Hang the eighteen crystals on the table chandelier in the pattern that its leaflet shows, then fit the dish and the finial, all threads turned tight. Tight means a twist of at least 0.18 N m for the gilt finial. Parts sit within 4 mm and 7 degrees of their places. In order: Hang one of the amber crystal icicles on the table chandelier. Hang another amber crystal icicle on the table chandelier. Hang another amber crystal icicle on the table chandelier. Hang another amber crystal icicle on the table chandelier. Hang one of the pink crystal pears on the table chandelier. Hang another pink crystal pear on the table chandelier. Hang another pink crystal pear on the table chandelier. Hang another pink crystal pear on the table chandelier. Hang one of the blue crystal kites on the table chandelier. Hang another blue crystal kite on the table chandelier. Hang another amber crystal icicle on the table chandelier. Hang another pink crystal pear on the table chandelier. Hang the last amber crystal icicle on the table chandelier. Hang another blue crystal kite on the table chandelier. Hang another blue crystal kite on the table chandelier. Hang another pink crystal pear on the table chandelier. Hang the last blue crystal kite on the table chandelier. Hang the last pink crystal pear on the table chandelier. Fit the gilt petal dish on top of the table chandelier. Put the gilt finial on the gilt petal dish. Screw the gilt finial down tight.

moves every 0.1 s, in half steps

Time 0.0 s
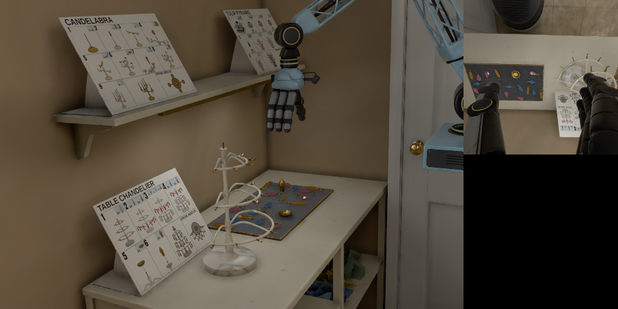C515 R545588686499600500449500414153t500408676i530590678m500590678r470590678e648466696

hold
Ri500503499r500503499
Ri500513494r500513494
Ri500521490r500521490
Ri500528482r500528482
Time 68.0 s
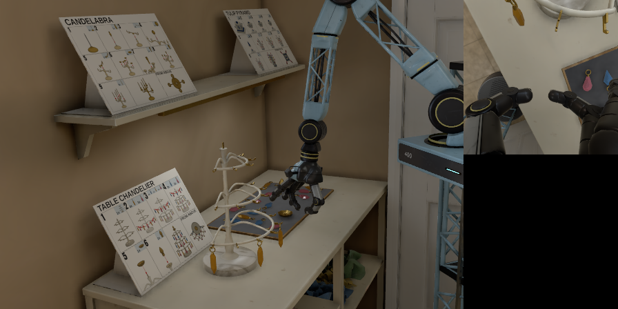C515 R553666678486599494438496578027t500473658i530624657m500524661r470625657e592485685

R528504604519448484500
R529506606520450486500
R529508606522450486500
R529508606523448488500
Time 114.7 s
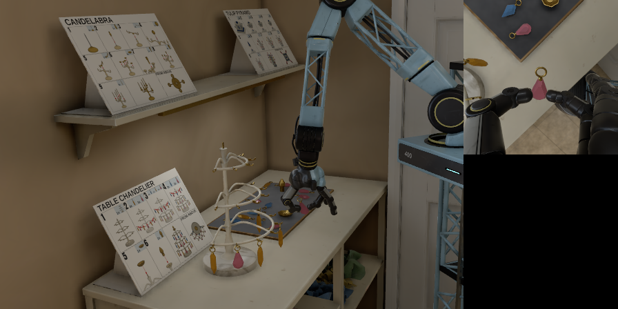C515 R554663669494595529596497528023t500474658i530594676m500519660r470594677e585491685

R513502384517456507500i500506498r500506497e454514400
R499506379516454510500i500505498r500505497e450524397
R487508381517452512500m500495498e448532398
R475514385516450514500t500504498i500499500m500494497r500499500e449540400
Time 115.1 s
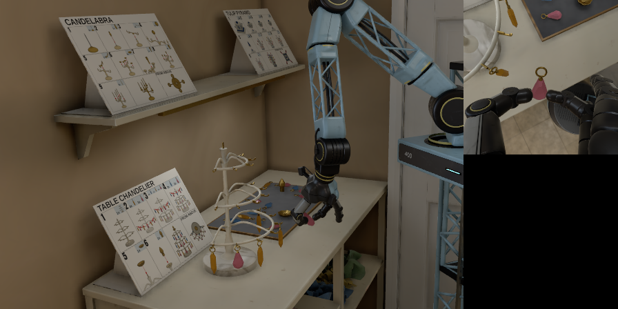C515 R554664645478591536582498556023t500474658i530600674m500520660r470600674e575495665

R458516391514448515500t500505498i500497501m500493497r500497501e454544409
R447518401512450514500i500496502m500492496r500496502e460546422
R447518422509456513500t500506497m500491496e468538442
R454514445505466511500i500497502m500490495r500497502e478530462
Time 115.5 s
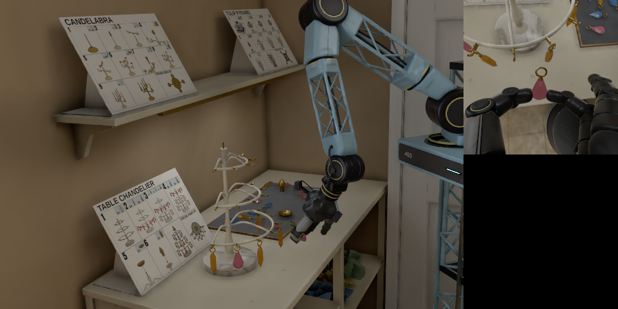C515 R544668624457584533558498581023t500474658i530597675m500520660r470597675e567504648

R468510467505476509500e486518480
R480504483501486506500
R490502494
R497500499i500499500m500491496
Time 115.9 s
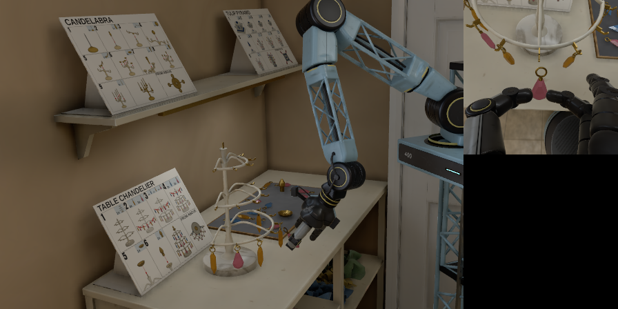C515 R539669619450582529549499587023t500474658i530595676m500520660r470595676e565507645

Rt500504498m500494498
R500500500500498500500t500503498i500503498m500495498r500503499
Ri500506497r500505498
Ri500506497r500505497
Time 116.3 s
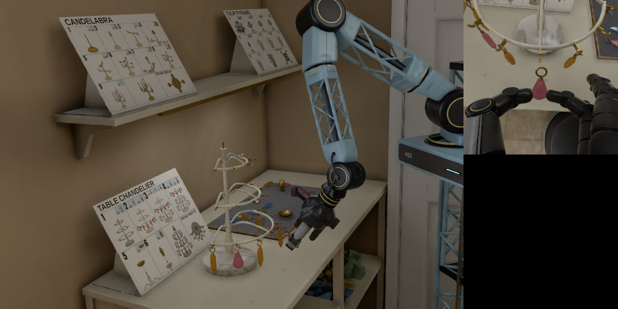C515 R539669619450582528548499588023t500474658i530597675m500520661r470597675e565507645

R495502503i500505498r500504498
R486504507502498499500
R480506510502496499500
R482506509502496499500
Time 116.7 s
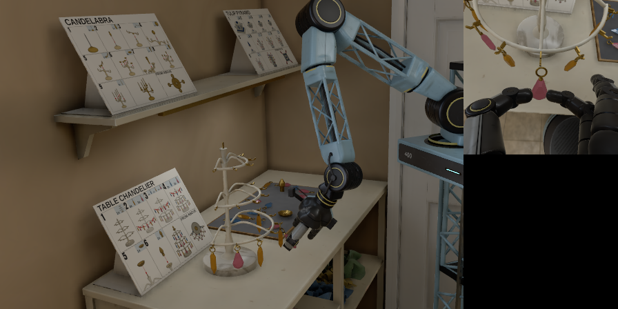C515 R537670620450582528547498588023t500474658i530602673m500520661r470601673e565507646

R486506507i500501499r500501499
R488506504
R490508503
R495510503499500498500
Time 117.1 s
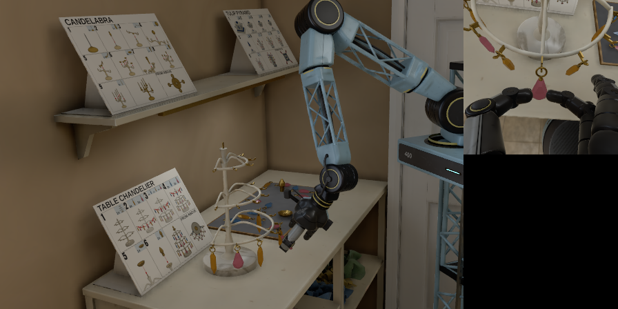C515 R534671621450582528546497589023t500474658i530602672m500520661r470602673e564508647

R496510502
R496510502498500501500
R496506502498502501500
R496504502498502501500
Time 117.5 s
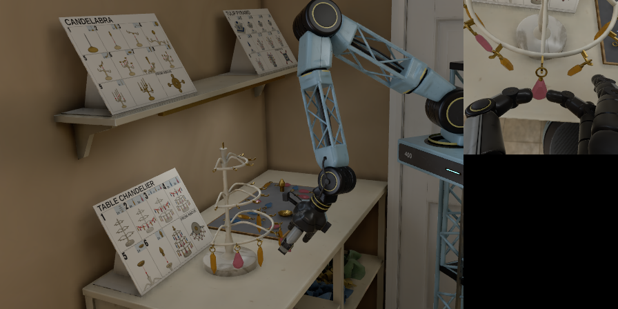C515 R533673622450582528546498589023t500474658i530603672m500520661r470602672e563510647

hold
hold
R498500501t500503499
Rt500501499m500498499
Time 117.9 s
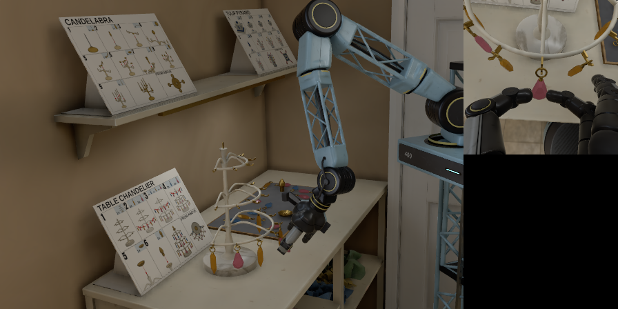C515 R533673622450582528546498589023t500474658i530603672m500520661r470602672e563510647

Rt500499500m500500501
Rm500501500
Rt500499500
Rt500498500m500502499
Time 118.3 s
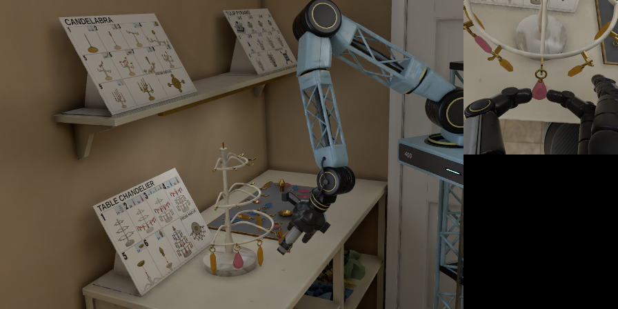C515 R533674622450582528546498589025t500473658i530603672m500520661r470602672e563510648

Rm500502500
Rt500495500i500503499m500506500r500503499
Rt500492501i500512493m500510500r500512493
Ri500515491r500515490
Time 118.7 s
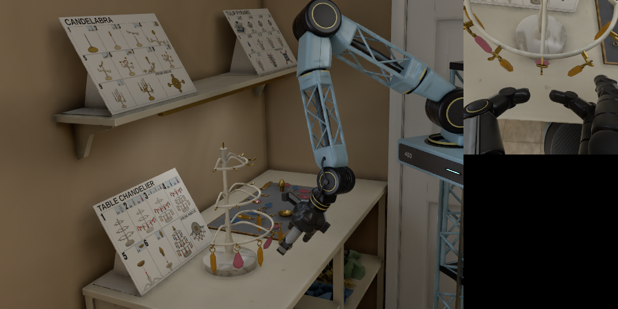C515 R533673622450582528546498589037t500468658i530609669m500527661r470609669e563510648

Rt500497500i500515489r500515489
Ri500511491r500512491
Rr500508494
Ri500503497
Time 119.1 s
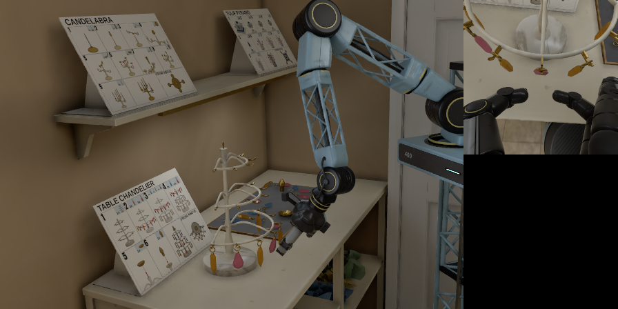C515 R533673622450582528546498589042t500466657i530618663m500531661r470624658e563510648

Rr500501499
Rr500501499
hold
Rr500502498
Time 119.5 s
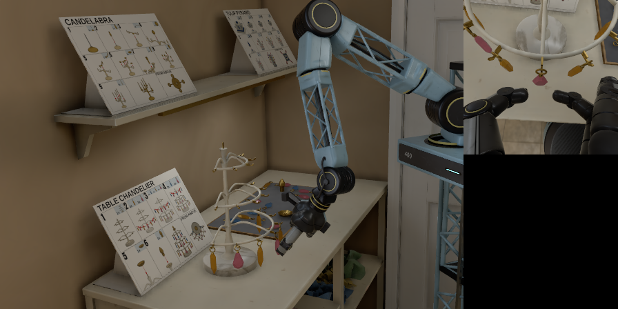C515 R533673622450582528546498589042t500466658i530616665m500531661r470623659e563510648

hold
hold
hold
Rr500503497
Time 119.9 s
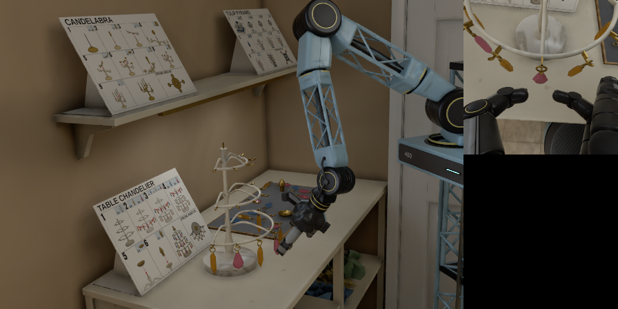C515 R533673622450582528546498589042t500466658i530616665m500531661r470623659e563510648

hold
hold
hold
hold
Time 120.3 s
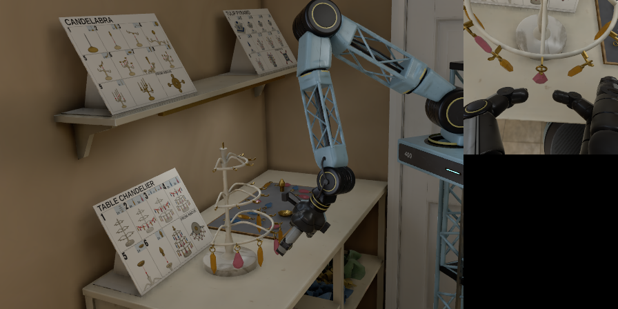C515 R533673622450582528546498589042t500466658i530616665m500531661r470622659e563510648

hold
hold
hold
hold
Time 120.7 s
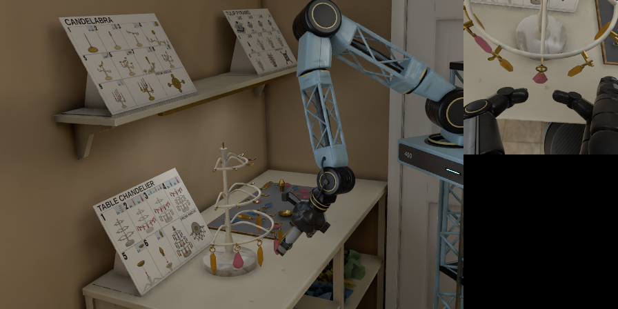C515 R533673622450582528546498589042t500466658i530616665m500531661r470622659e563510648

hold
hold
hold
hold
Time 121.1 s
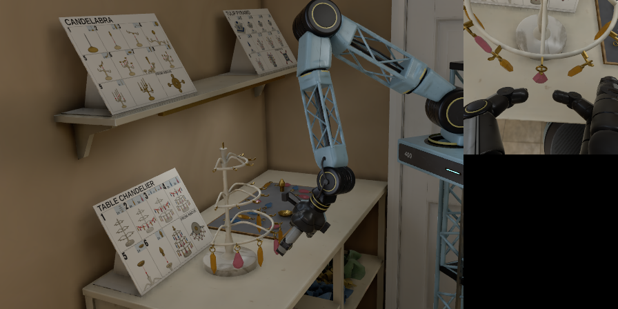C515 R533673622450582528546498589042t500466658i530616665m500531661r470622659e563510648

hold
hold
hold
hold
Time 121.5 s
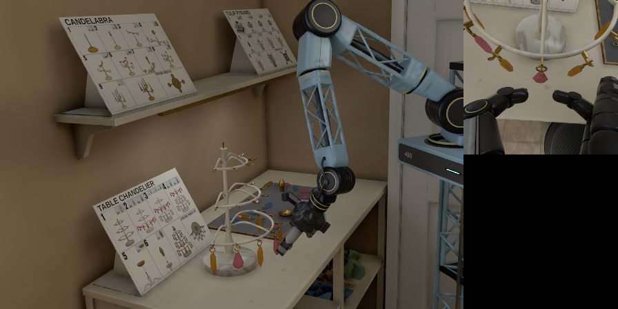C515 R533673622450582528546498589042t500466658i530616665m500531661r470622659e563510648

hold
hold
hold
hold
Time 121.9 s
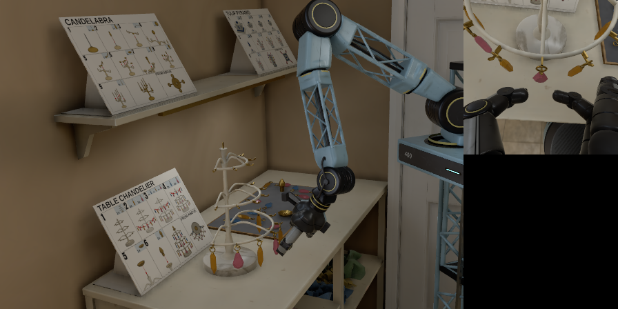C515 R533673622450582528546498589042t500466658i530616665m500531661r470622659e563510648

hold
hold
hold
hold
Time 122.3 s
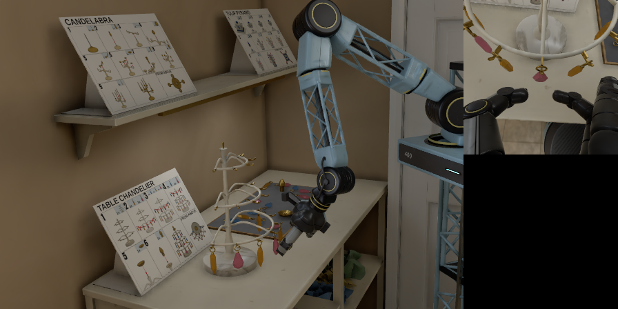C515 R533673622450582528546498589042t500466658i530616665m500531661r470622659e563510648

hold
hold
hold
R505492497
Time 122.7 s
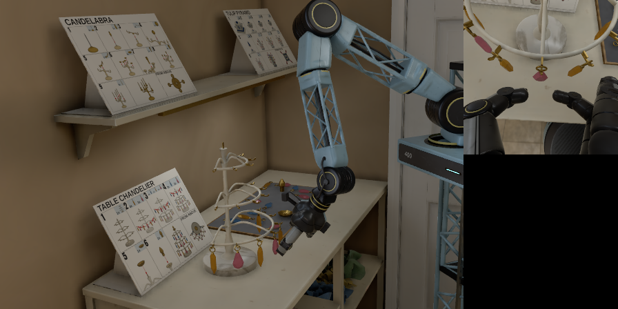C515 R533673622450582528546498589042t500466658i530616665m500531661r470622659e563510648

R511486495500502500500
R521476494499514498500e513482495
R533474499498528496500e514480493
R543476510497544495500e514482493
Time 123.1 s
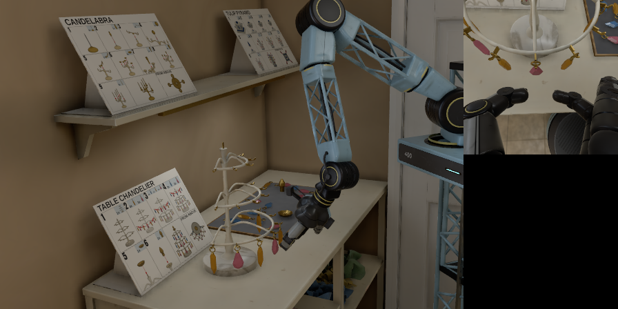C515 R538669622455583533557499582042t500466658i530616665m500531661r470622659e565507647

R551484517496556493500e510488497
R554492526496562493500e505494509
R552496532494564492500e502496521
R550498537492564493500e502496535
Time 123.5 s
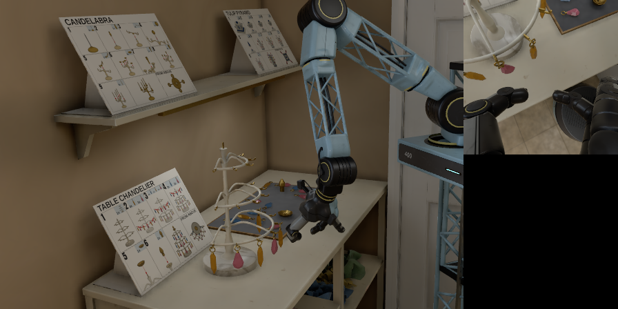C515 R549667627476586544586499550042t500466658i530616665m500531661r470622659e567504648

R549498538492564493500e504496543
R546500542490564494500e506496551
R544500543489566496500e507494557
R541500546489566496500
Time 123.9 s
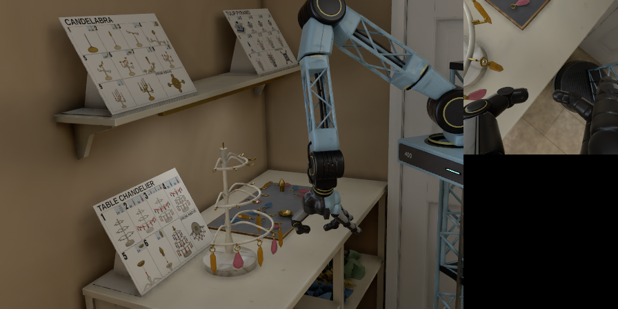C515 R559667635498590544600499507042t500466658i530616665m500531661r470622659e568503658

R540502547489564496500
R535502547488564499500
R533504548489564501500
R530504550489564501500e526492577
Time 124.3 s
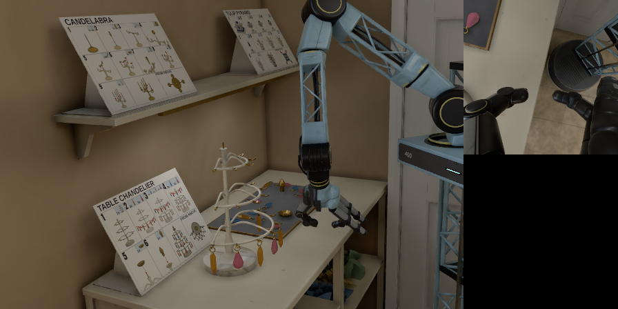C515 R567668645515593533593498463042t500466658i530616665m500531661r470622659e572501670

R527504549488564504500e530492581
R524504551489564505500
R521504550489562505500
R518504549492562506500
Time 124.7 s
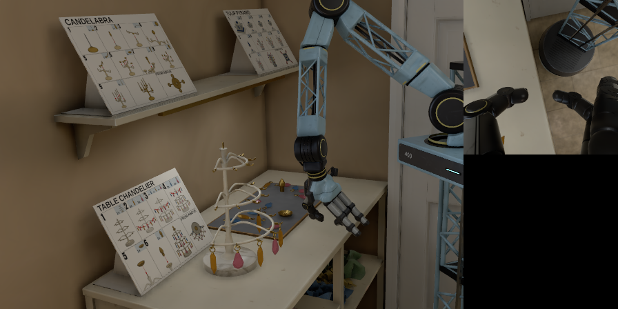C515 R572669654523596517567497426042t500466658i530616665m500531661r470622659e578498685

R515504551492562506500
R512506550493562508500
R510506551494562510500
R506506551496562511500
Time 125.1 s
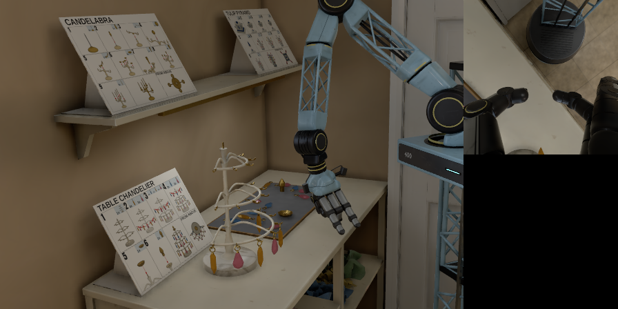C515 R574670665521598503529496404042t500466658i530616665m500531661r470622659e586496696

R502506548496562511500
R498506548496562511500e532490536
R496508549499564512500e528490528
R493508548501562511500e521490514
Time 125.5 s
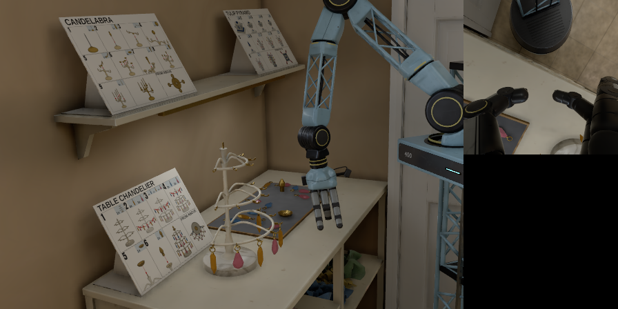C515 R573671675513599493484495401042t500466658i530616665m500531661r470622659e592493702

R490508546503562510500
R485508546503562510500
R482508545505562511500
R479508547505562511500
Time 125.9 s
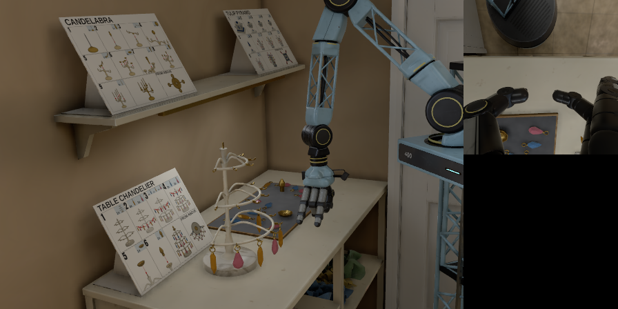C515 R570673684502600492443495418042t500466658i530616665m500531661r470622659e593492701

R474510542507562510500
R471512544508562507500
R467512541510562506500
R463512541510562506500
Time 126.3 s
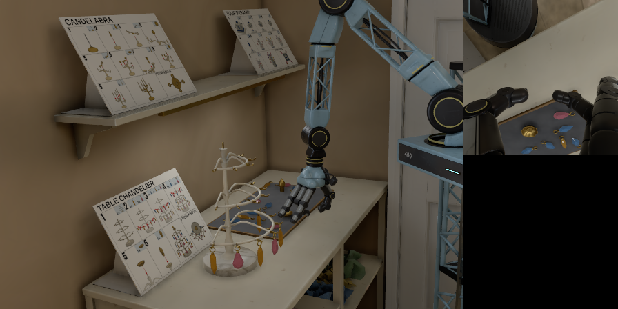C515 R563675693495600498413494451042t500466658i530616665m500531661r470622659e589492695

R461512538512562505500
R456512538511562504500
R453514535513562503500
R451516536512562501500
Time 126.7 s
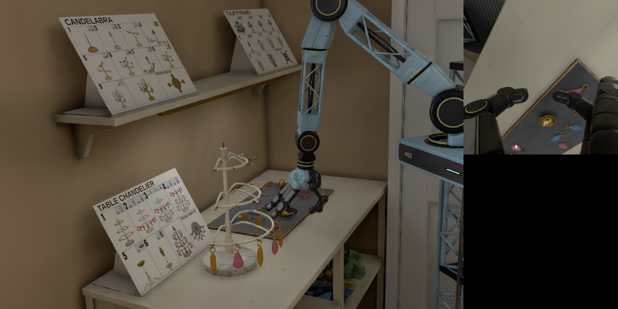C515 R554678702493600507400494494042t500466658i530616665m500531661r470622659e581495685

R449516533511560499500
R446516530511560499500
R445518528513562498500
R441520525512562496500
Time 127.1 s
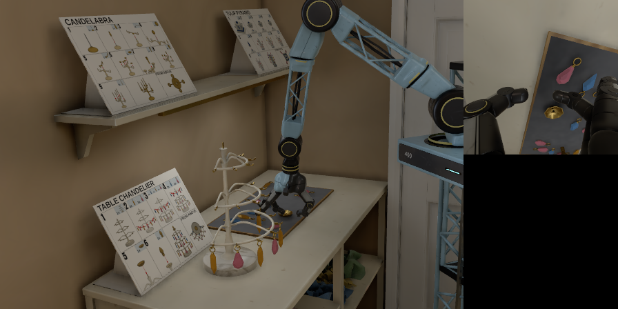C515 R543682708500599516408494538042t500466658i530616665m500531661r470622659e572502675

R440522524510560497500
R446522523509554495500
R455520518507546496500
R469514509505532497500
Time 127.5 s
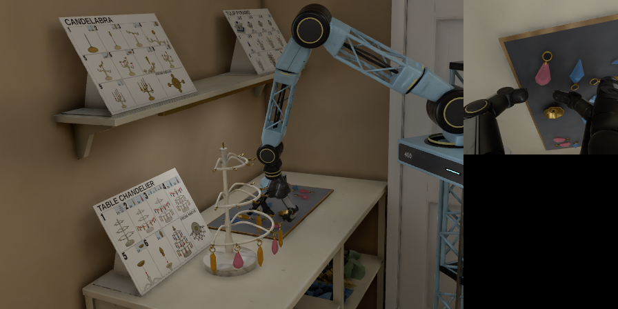C515 R533686713509598519427494569042t500466658i530616665m500531661r470622659e562512665

R482508505504520498500
R493502504
hold
hold
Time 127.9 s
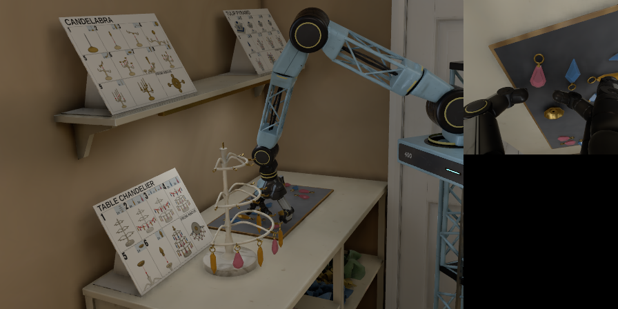C515 R532686713511598519432493573042t500466658i530616665m500531661r470622659e560515663

hold
R496506493
R494514488
R493522486
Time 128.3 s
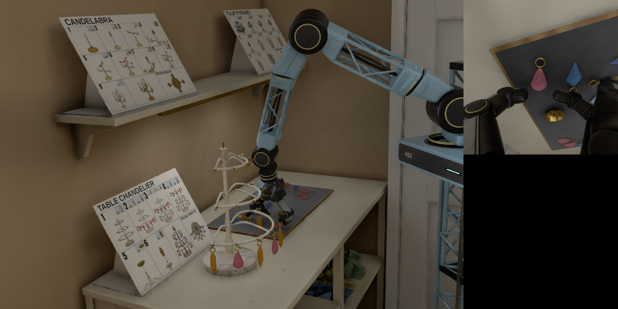C515 R531688712511598519431493572042t500466658i530616665m500531661r470622659e560516662

R495526489
R497524495
R499522498
R502516499
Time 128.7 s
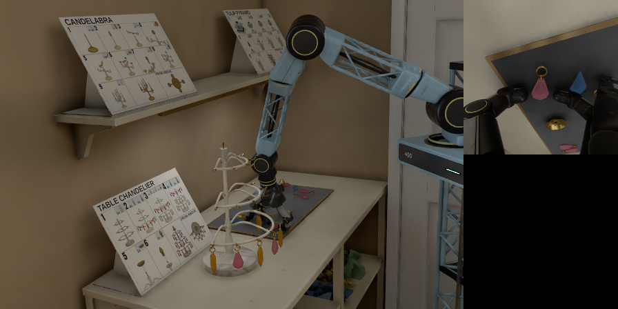C515 R530693711511598519431493572042t500466658i530616665m500531661r470622659e557520662

R502512499
Ri500507495
R500504500500498500500t500500501i500507494
Ri500507494
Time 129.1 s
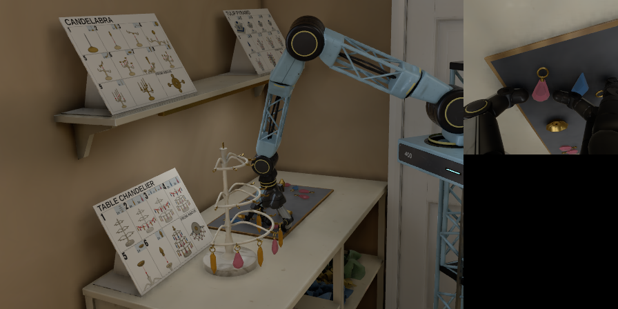C515 R530694711510598519431493572042t500467657i530621660m500531661r470622659e557521662

Ri500505495
Rt500501501m500498499r500502498
Rt500505501i500500499m500494499
Ri500502498
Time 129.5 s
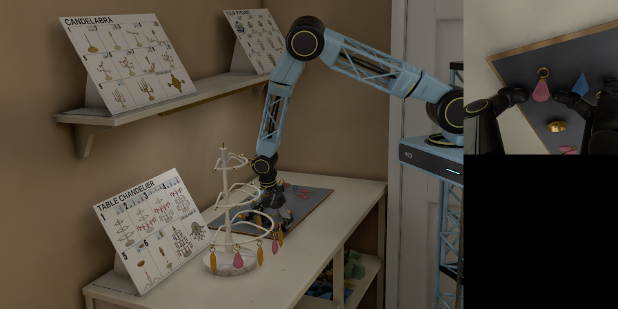C515 R530694710510598519431494572037t500468657i530620661m500528660r470622660e557521662

Rm500495500r500503497
Rt500503501m500495500
Rm500495500
Rt500503501m500495500
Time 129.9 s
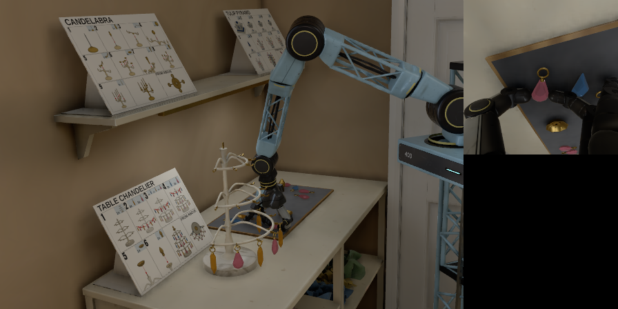C515 R530694710510598519431494572028t500472657i530621660m500523660r470621660e557521662

Rm500495500
Rt500504500m500500501
Rt500501500i500503497m500497499r500503497
Rt500502499i500500499m500495498r500500499
Rt500501499i500499501r500499501
Rt500503500i500499501m500494498r500498501
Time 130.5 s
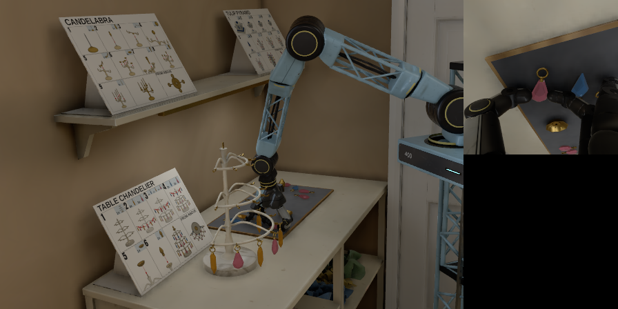C515 R530694711510598519431493572026t500472657i530618663m500521660r470618663e557521662

Rt500503500i500499500
Ri500499501r500499501
Rr500495504
Ri500496503r500494505
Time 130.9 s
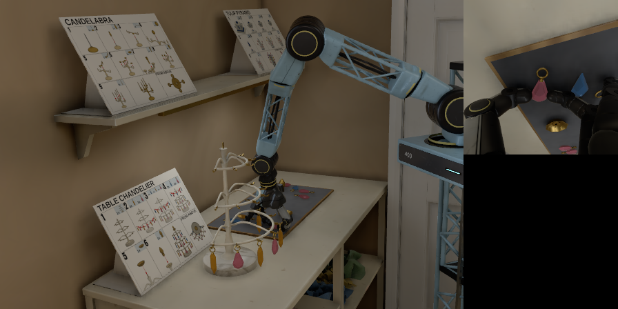C515 R530694711510598519431493572025t500473657i530618663m500521660r470617663e557521662

Ri500498501r500498501
R501496502
R501486502
R502468499498502501500t500504499m500495498r500497502
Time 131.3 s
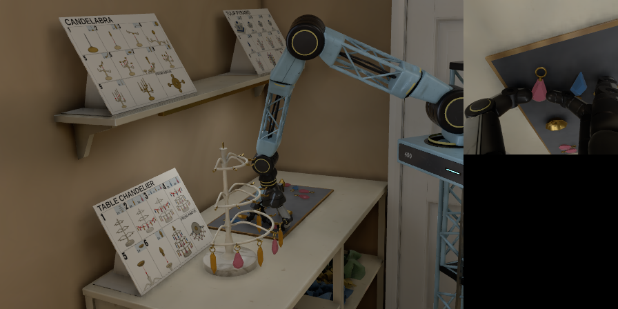C515 R530692711510598519431493572023t500473658i530612667m500519660r470615665e557520662

R504452495497502504500i500504497m500495498r500495503
R515444481488508511500t500504498i500502498r500492505
R528446463479514520500t500503499i500502499m500496499r500493505
R532456457476516523500t500504498i500501499r500493504
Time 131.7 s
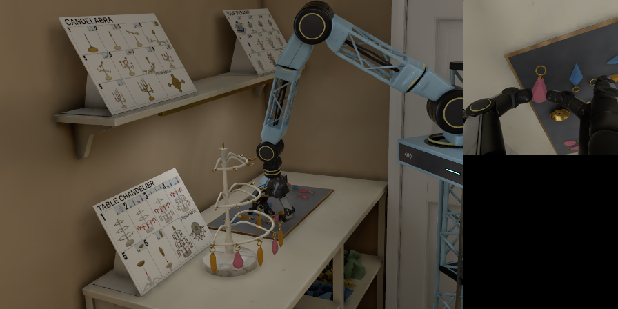C515 R533682707503599512435493576022t500474658i530610669m500519660r470608669e566508669

R530468453480516522500i500501499m500494498r500492504
R526476451480514519500t500505498i500500499m500493497r500494503
R526478451482514518500t500506498i500500499m500491496r500494503
R525478456483512520500t500506497i500502499r500495503
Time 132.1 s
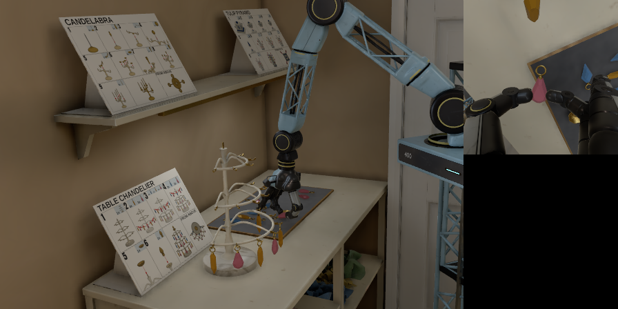C515 R538677697490599500444494583022t500474658i530605672m500519660r470600674e579498685

R519480454483512520500i500503498m500490495r500495502
R518482452485512519500t500506497
R516480452485512519500r500498501
R512480444484510522500e559508598
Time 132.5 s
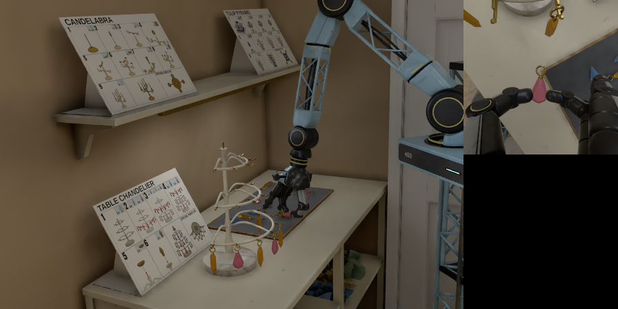C515 R542673687476597492452495588022t500474658i530605672m500519660r470595676e590495701

R509478442483510524500e555516595
R506478441481510525500e545522585
R500480442483508524500e536528576
R495484446487506522500
